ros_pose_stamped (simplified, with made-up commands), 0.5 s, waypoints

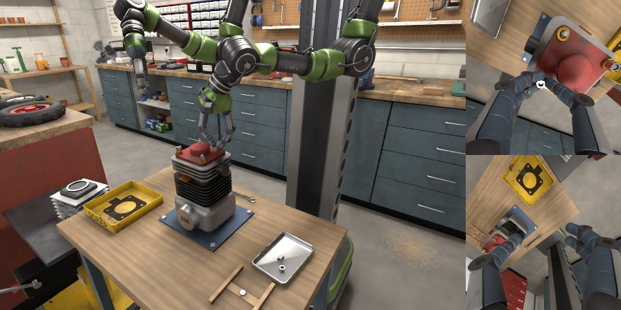R 535 -335 384, 0 0 -100, -59 -81 0, 70, tips 0 -45 145, 12 43 147, -12 43 146. L 514 -63 257, 3 2 -100, 41 -91 -1, 2, tips 0 10 145, 12 -6 145, -12 -13 147. Base. Camera 1027 395 549, -70 -56 -44, -61 79 -4
right_pose: {position: {x: 0.5353, y: -0.3350, z: 0.3842}, orientation: {x: -0.950, y: 0.312, z: -0.001, w: 0.001}}
right_gripper: {position: 0.0702}
right_thumb: {thumb_x: 0.0000, thumb_y: -0.0447, thumb_z: 0.1453}
right_index: {index_x: 0.0115, index_y: 0.0428, index_z: 0.1468}
right_middle: {middle_x: -0.0115, middle_y: 0.0426, middle_z: 0.1465}
left_pose: {position: {x: 0.5138, y: -0.0634, z: 0.2567}, orientation: {x: -0.978, y: -0.207, z: -0.017, w: 0.007}}
left_gripper: {position: 0.0018}
left_thumb: {thumb_x: 0.0000, thumb_y: 0.0097, thumb_z: 0.1452}
left_index: {index_x: 0.0115, index_y: -0.0058, index_z: 0.1452}
left_middle: {middle_x: -0.0115, middle_y: -0.0127, middle_z: 0.1470}
base: {forward: 0.0000, left: 0.0000, turn_left: 0.000}

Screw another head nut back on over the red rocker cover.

right_pose: {position: {x: 0.5352, y: -0.3350, z: 0.3843}, orientation: {x: -0.950, y: 0.312, z: -0.001, w: 0.001}}
right_gripper: {position: 0.0704}
right_thumb: {thumb_x: 0.0000, thumb_y: -0.0448, thumb_z: 0.1453}
right_index: {index_x: 0.0115, index_y: 0.0431, index_z: 0.1469}
right_middle: {middle_x: -0.0115, middle_y: 0.0429, middle_z: 0.1465}
left_pose: {position: {x: 0.5091, y: -0.0626, z: 0.2574}, orientation: {x: -0.927, y: 0.370, z: -0.059, w: -0.025}}
left_gripper: {position: 0.0000}
left_thumb: {thumb_x: 0.0000, thumb_y: -0.0020, thumb_z: 0.1395}
left_index: {index_x: 0.0115, index_y: -0.0027, index_z: 0.1435}
left_middle: {middle_x: -0.0115, middle_y: -0.0002, middle_z: 0.1420}
base: {forward: 0.0001, left: -0.0001, turn_left: 0.000}
